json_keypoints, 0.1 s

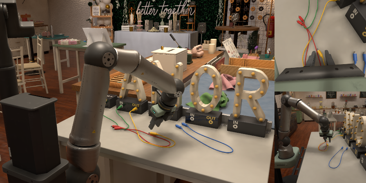R 467 -59 850, 17 46 -87, 94 -35 0, 32. Base. Camera -549 -531 1353, 84 46 -30, 48 -88 -1
{"arm": {"points": [446.3, -114.7, 954.7, 442.6, -50.4, 850.2, 491.0, -68.4, 850.2]}, "base": [0.0, 0.0, 0.000]}

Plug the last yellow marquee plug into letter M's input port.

{"arm": {"points": [444.7, -120.7, 951.9, 438.7, -56.8, 847.3, 487.6, -73.2, 847.2]}}
